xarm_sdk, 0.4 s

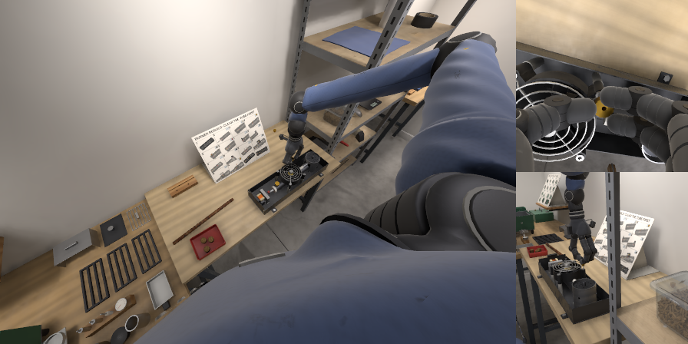R 611 -460 970, 4 -10 -99, 45 -89 11, 6, tips 0 -17 159, 15 7 160, -15 16 161. Base. Head -24 55. Camera 123 -38 1727, 52 -23 -82, -41 -91 0
arm.set_servo_cartesian([611.4, -460.3, 969.9, 173.5, 0.5, 26.7])
arm.set_gripper_position(36)
arm.move_thumb(0.0, -17.1, 159.0)
arm.move_index(15.2, 7.2, 159.5)
arm.move_middle(-15.2, 16.4, 161.1)
base.move(0.0, 0.0, 0.0)
head.move(-23.9, 54.8)

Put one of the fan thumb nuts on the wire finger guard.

arm.set_servo_cartesian([611.2, -461.0, 968.2, 173.4, 0.5, 26.7])
arm.set_gripper_position(0)
arm.move_thumb(0.0, -13.1, 156.9)
arm.move_index(15.2, 8.3, 160.3)
arm.move_middle(-15.2, 7.4, 156.1)
base.move(-0.1, 0.0, 0.0)
